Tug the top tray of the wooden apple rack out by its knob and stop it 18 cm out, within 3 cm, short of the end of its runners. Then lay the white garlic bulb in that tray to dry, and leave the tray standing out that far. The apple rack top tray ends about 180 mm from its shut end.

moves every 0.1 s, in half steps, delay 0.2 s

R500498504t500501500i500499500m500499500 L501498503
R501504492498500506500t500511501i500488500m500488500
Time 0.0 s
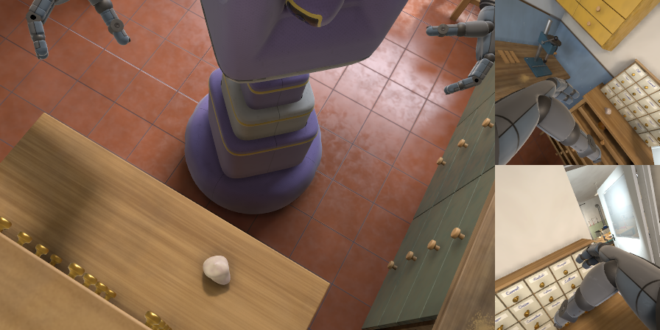C569 R459647340524538411406485468082t517489604i526592607m507592607e415680408 L599678363409532474464468588083t517511604i526408607m507408607e674713422

R505514472495498513500e506532468
R508528452492496520500t500508501i500489500m500489500e516562455
R510538437489496528500t500506500i500496500m500496500e518578453
R513546434487494534500t500503500i500499500m500500499e518576471
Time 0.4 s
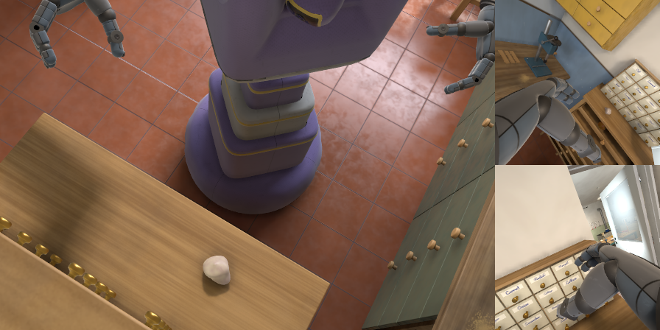C569 R460650334522537410409476467065t517499605i526581607m507581607e416687402 L599679363409532474463468588083t517511604i526408607m507408607e674713422

R516548442486494535500t500514501i500492500m500496500e515576484
R518554453484494535500t500503500i500498500m500499500e514576497
R518554460484496535500t501515500i500489500m500494500e513564505
R521564469486496535500t500495500i500501500m500501500e508556518
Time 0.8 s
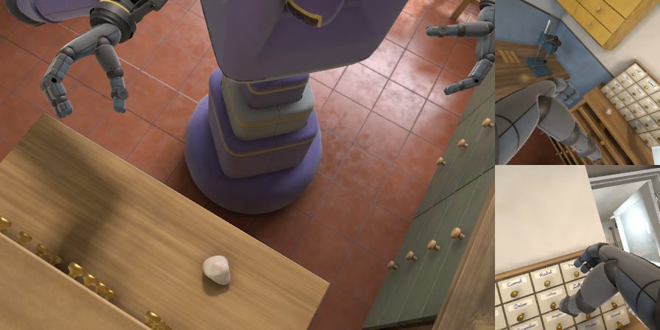C569 R463661321517533407420451467052t517508606i526576607m507576607e420703398 L599679363409532474464468588083t517511604i526408607m507408607e674713422

R526574478486494535500t500495500e507554526
R532586491486494535500e507556533
R535594503487496534500e509558536
R538596519488496532500e508556544
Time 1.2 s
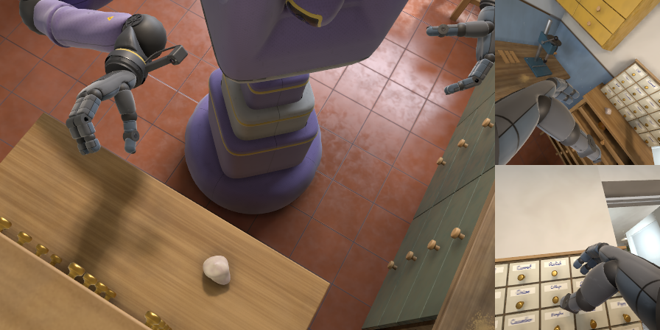C569 R468675315513529405435431470054t517506606i526576607m507576607e421712401 L599679363409532474464468588083t517511604i526408607m507408607e674713422

R537594532488494530500e510552551
R537594542489494528500e510548556
R537590549489496528500e513542555
R534590550489496528500e514536553
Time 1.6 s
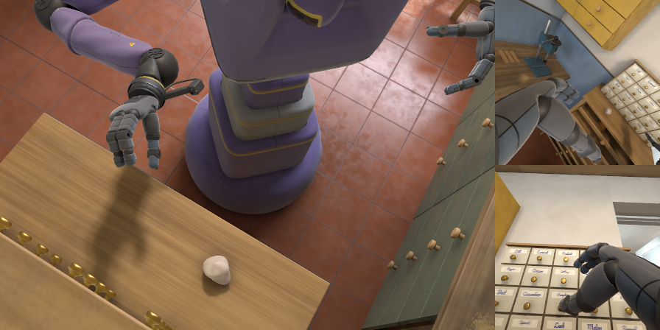C569 R476696319511524403454415474057t517504606i526577607m507577607e423724411 L599679363409532474464468588083t517511604i526408607m507408607e674713422

R533590547490496526500e513532548
R531594542490496526500e515528543
R528596539489496528500e515524534
R525600536490496524500e516522526
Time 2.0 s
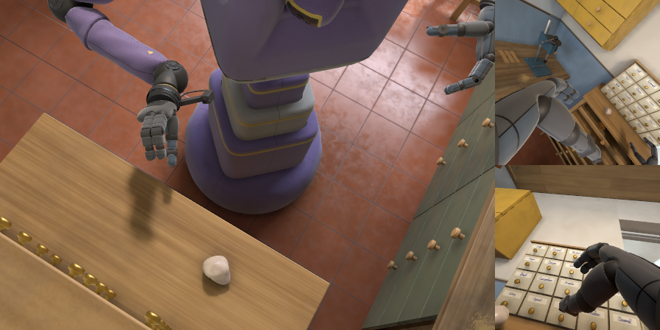C569 R484719330509518402475405481057t517504606i526577607m507577607e426734425 L599678363409532474464468588083t517511604i526408607m507408607e674713422

R521602530493496519500
R515602523495498513500
R510604519497498507500
R506604513498498506500
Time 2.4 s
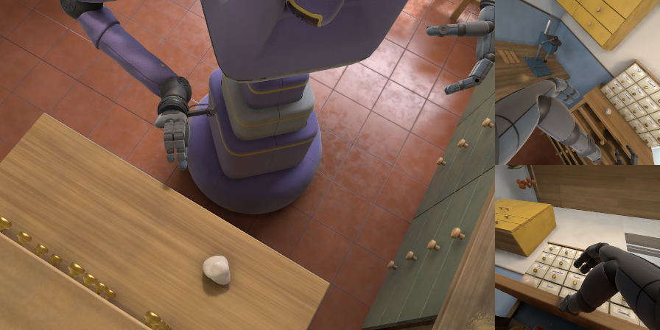C569 R488739336510514401489402485057t517504606i526577607m507577607e429737429 L599678363409532474464468588083t517511604i526408607m507408607e674713422

R502602507499500504500e531530486
R501582503499500504500
R499556502
R497530501
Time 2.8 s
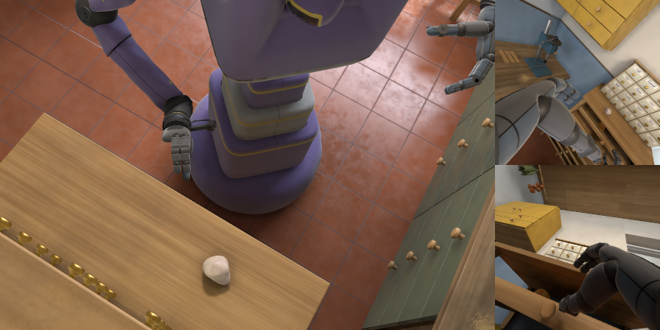C569 R489763338510512401494401487057t517504606i526577607m507577607e437746428 L599679363409532474464468588083t517511604i526408607m507408607e674713422

hold
R499498502
hold
hold
hold
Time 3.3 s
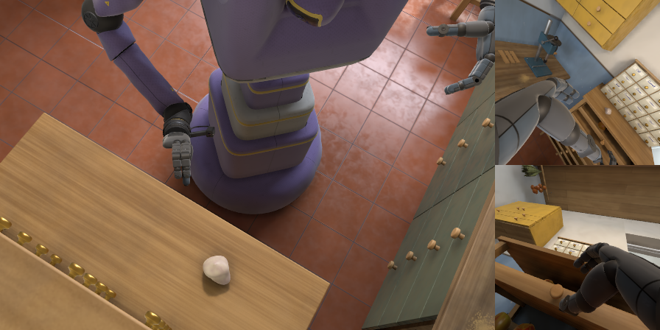C569 R489767338510512401494401487057t517504606i526577607m507577607e439747428 L599679363409532474464468588083t517511604i526408607m507408607e674713422

hold
R499494504
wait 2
R501498498
R503502475
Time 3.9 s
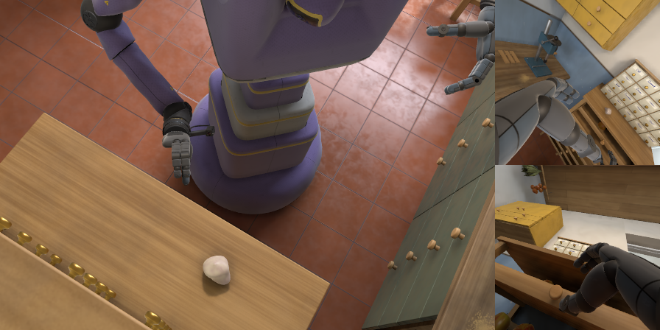C569 R489767338510512401494401487057t517504606i526577607m507577607e439747428 L599679363409532474464468588083t517511604i526408607m507408607e674713422

R508508454
R507508445
R506506451t500504500i500494500m500494500
R505504461t500510500i500488500m500488500
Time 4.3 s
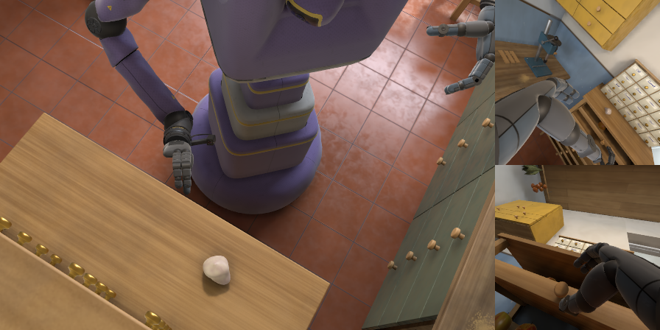C569 R490768330510512401494401487057t517504606i526577607m507577607e442749423 L599679363409532474464468588083t517511604i526408607m507408607e674713422

R504502469i500488500m500488500
R502500484t500510500i500488500m500488500
Rt500509500i500489500m500489500
Rt500509500i500495500m500495500
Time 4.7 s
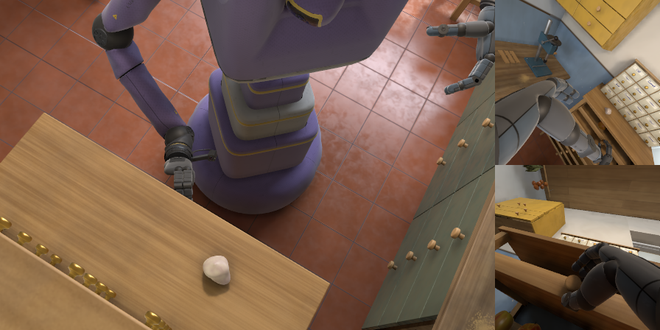C569 R490769322510512401494401487035t517513606i526565607m507565607e445751418 L599679363409532474464468588083t517511604i526408607m507408607e674713422

Rt500500499
R499496502t501509498i500493498m500496499
Rt502520494i500485494m500492497
Rt503531489i500479490m500488496
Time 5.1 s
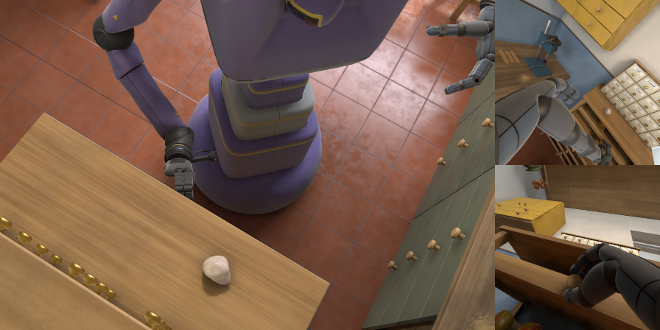C569 R491769323510513401494401487025t517518606i526559607m507559607e445751418 L599679363409532474464468588083t517511604i526408607m507408607e674713422

Rt504535484i500478488m500489495
hold
Rt504537482i500476487m500487495
R500494504
R501494509
R507494516
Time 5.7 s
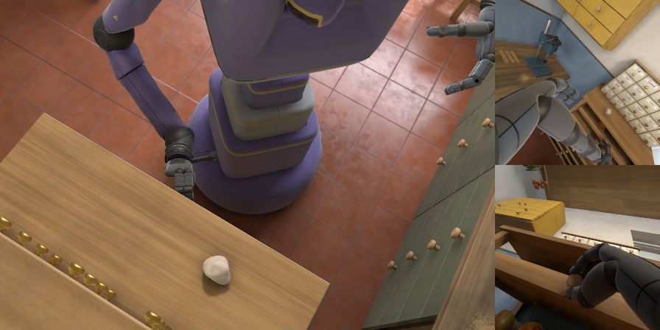C569 R491770322510513401494401487016t517522605i526553605m507553605e446751418 L599679363409532474464468588083t517511604i526408607m507408607e674713422

R512494524
R517494534
R522494543
R526494553
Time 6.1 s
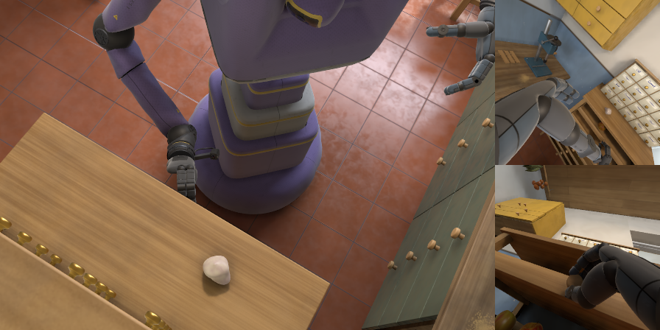C569 R493770326510513401494401487016t517521605i526553606m507553606e445751420 L599679363409532474464468588083t517511604i526408607m507408607e674713422

R530496559
R535496565
R537494570
R538494573
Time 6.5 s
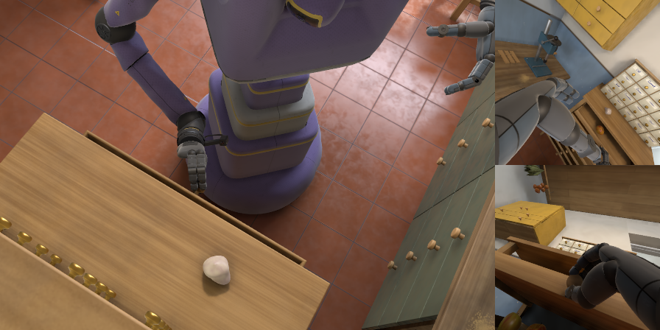C569 R499770337510513401494401487016t517521605i526553606m507553606e446752426 L599679363409532474464468588083t517511604i526408607m507408607e674713422

R537496570
R534496567
R533496564
R529496557
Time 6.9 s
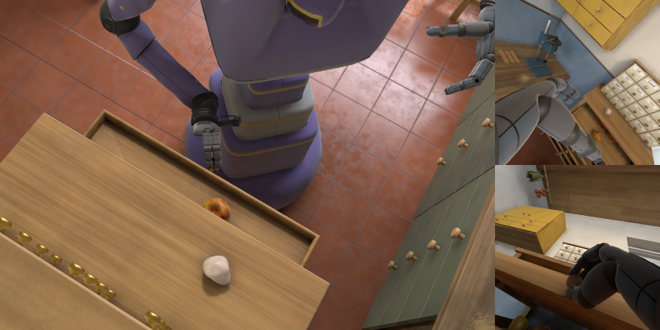C569 R507770350510513401494401487016t517521605i526553606m507553606e448754434 L599679363409532474464468588083t517511604i526408607m507408607e674713422

R524496548
R517496539
R514496531499500502500
R508496523
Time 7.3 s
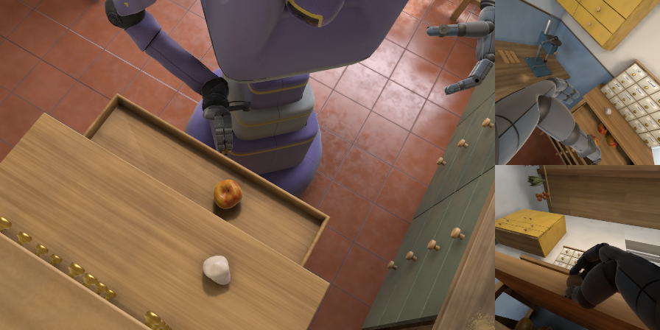C569 R512770359510513401494401487016t517521605i526553606m507553606e450754438 L599679363409532474464468588083t517511604i526408607m507408607e674713422

R504496517
hold
hold
hold
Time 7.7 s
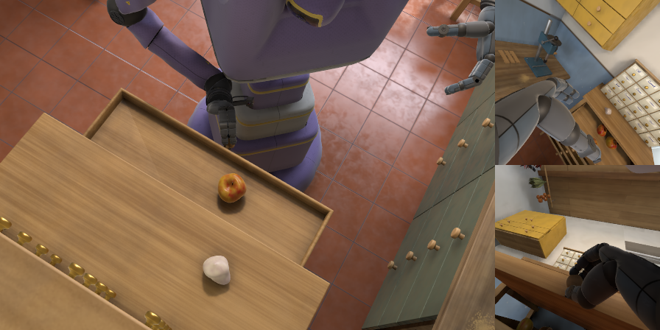C569 R513770361510513401494401487016t517521605i526553606m507553606e450755439 L599679363409532474464468588083t517511604i526408607m507408607e674713422

hold
hold
hold
hold
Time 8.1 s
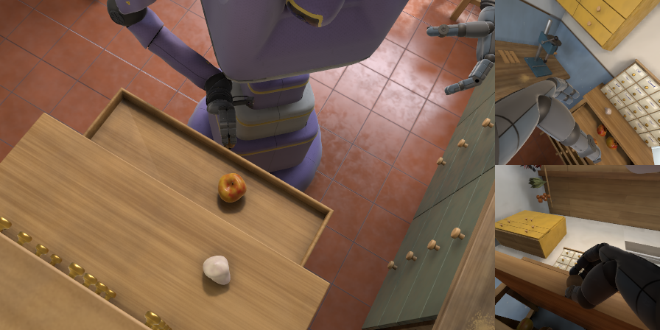C569 R513770361510513401494401487016t517521605i526553606m507553606e450755439 L599679363409532474464468588083t517511604i526408607m507408607e674713422

hold
hold
hold
hold
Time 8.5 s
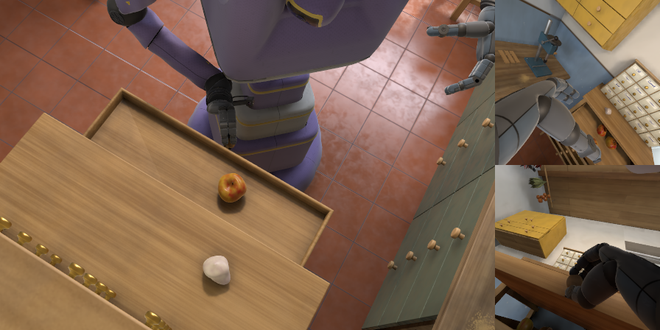C569 R513770361510513401494401487016t517521605i526553606m507553606e450755439 L599679363409532474464468588083t517511604i526408607m507408607e674713422

Rt503524492i500485494m500492497
Rt500504499i500497499m500499499
Rt500498500i500502500m500502500
R500496506t500497500i500504500m500504500
Rt500494500i500508500m500508500
Rt500491499i500514500m500514500
Ri500511500m500511500
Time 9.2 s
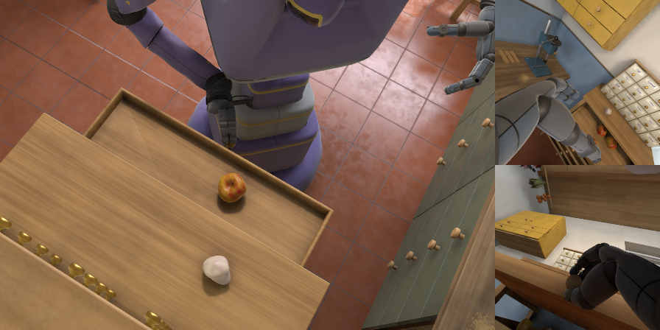C569 R513769362510512401494401487022t517518606i526556606m507556606e450754440 L599678363409532474464468588083t517511604i526408607m507408607e674713422

Rt500497500
hold
hold
R498496510t500492500i500510500m500510500
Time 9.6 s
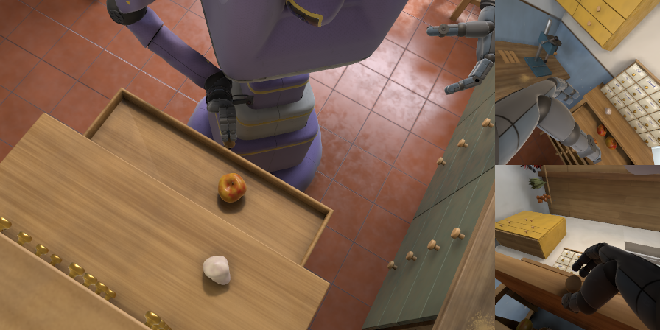C569 R513769362510512401494401487042t517511605i526569606m507569606e450754440 L599679363409532474464468588083t517511604i526408607m507408607e674713422

R494492532t500484500i500517500m500517500
R492482553501500498500e486486535
R490468563504502495500i500509500m500509500
R492456548508506490500
R496448505513512484500
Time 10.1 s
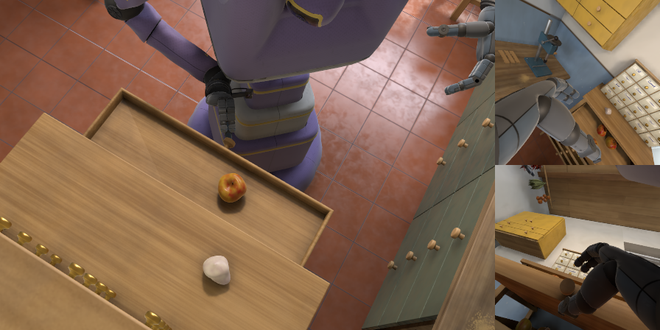C569 R512767370510513401493401486071t517497605i526584606m507584606e447751446 L599679363409532474464468588083t517511604i526408607m507408607e674713422

R501442466520516478500
R505440450523516475500
R505438448521516474500
R503438448521516474500
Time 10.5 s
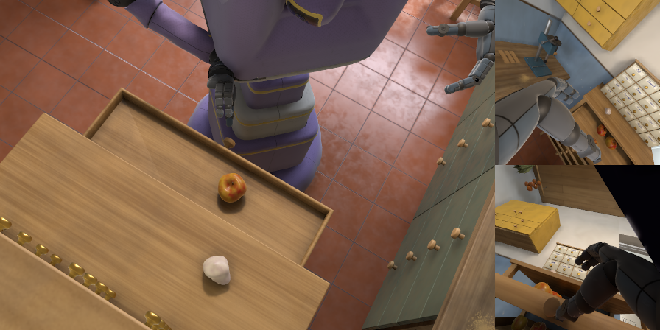C569 R512756369503524403479405475075t517495605i526586606m507586606e450752450 L599679363409532474464468588083t517511604i526408607m507408607e674713422

R503440448523516475500
R502442447523516475500
R500446444520516476500e586536463
R499450442520516476500e573534428
